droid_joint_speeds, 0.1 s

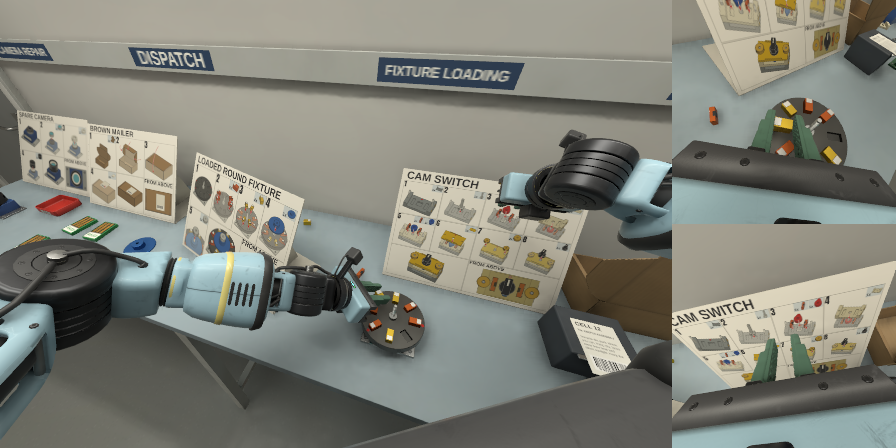R joints 90 83 -70 126 49 -82 -108, 466 -468 272, 63 -35 -69, -48 -88 0, 20. L joints 96 5 -115 90 34 -13 -126, 432 -188 80, 20 -81 -55, -97 -23 -1, 25. Torso joints 499. Base. Head -12 40. Camera 122 -18 573, 75 -16 -64, -21 -98 0

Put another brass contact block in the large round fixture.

[0.00, 0.00, 0.00, 0.00, 0.00, 0.00, 0.00, 0.82, -0.32, 0.00, 0.22, -0.12, -0.21, -0.16, 0.02, 1.00, 0.000, 0.000, 0.000, 0.00, 0.00, 0.00]
